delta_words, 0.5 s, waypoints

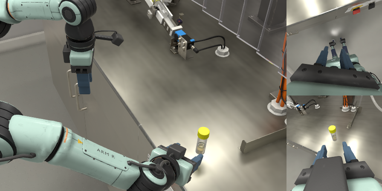R 126 739 607, 47 50 73, 84 0 -54, 54. L -138 653 773, 0 100 0, 1 0 -100, 39. Camera 825, 2 67 74, 100 -2 0

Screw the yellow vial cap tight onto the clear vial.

R left 9 up 10 near 15 tipaway 0 L right 0 tipaway 0
